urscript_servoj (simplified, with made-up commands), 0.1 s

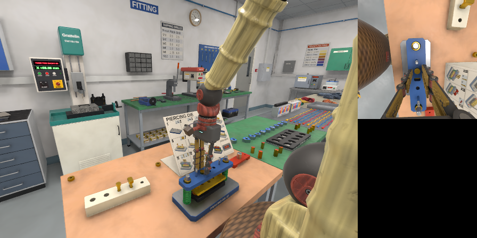R joints 1 -17 38 123 1 35 80, 372 -4 143, 3 1 -100, 99 14 3, 28. Torso joints 238. Base. Camera -44 337 496, 83 -47 -29, -49 -87 1
servoj([0.0221, -0.3015, 0.6552, 2.1448, 0.0163, 0.6124, 1.3915])
rq_move(200)
set_torso([0.238])
set_base([0.000, 0.000, 0.0000])

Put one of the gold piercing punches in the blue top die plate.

servoj([-0.0237, -0.3237, 0.6037, 2.1293, 0.0081, 0.6983, 1.3947])
